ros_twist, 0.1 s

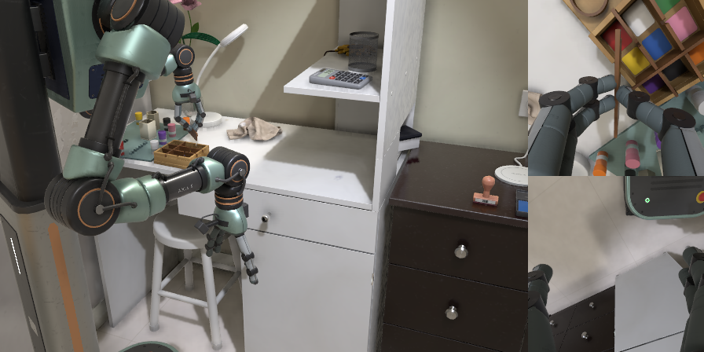R 204 -260 762, 0 0 -100, 0 100 0, 126, tips 0 -75 146, 12 74 147, -12 74 147. L 502 345 842, 7 -4 -100, -94 33 -8, 0, tips 0 8 144, 12 -7 146, -12 -6 146. Base. Camera -393 -1102 1462, 57 70 -43, 77 -64 -2

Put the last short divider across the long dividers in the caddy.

right_twist: {linear: {x: 0.000, y: 0.000, z: 0.000}, angular: {x: 0.00, y: 0.00, z: 0.00}}
right_gripper: {position: 0.126}
right_thumb: {thumb_x: 0.000, thumb_y: 0.000, thumb_z: 0.000}
right_index: {index_x: 0.000, index_y: 0.000, index_z: 0.000}
right_middle: {middle_x: 0.000, middle_y: 0.000, middle_z: 0.000}
left_twist: {linear: {x: -0.043, y: -0.032, z: 0.004}, angular: {x: -0.04, y: 0.00, z: -0.72}}
left_gripper: {position: 0.000}
left_thumb: {thumb_x: 0.000, thumb_y: 0.000, thumb_z: 0.000}
left_index: {index_x: 0.000, index_y: 0.000, index_z: 0.000}
left_middle: {middle_x: 0.000, middle_y: 0.000, middle_z: 0.000}
cmd_vel: {linear: {x: 0.000, y: 0.000}, angular: {z: 0.00}}
